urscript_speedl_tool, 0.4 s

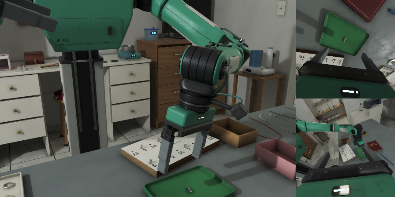R -177 1 475, 83 36 42, 39 15 -91, 110. L 69 299 506, -18 98 -2, -69 -14 -71, 110. Camera 1151, 0 30 95, 100 1 0

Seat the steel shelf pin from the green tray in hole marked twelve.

speedl(in_tool([0.000, 0.000, 0.000, 0.00, 0.00, 0.00]), a=5) # right
rq_move(0) # right
speedl(in_tool([0.037, -0.018, 0.016, 0.29, 0.16, 0.57]), a=5) # left
rq_move(0) # left
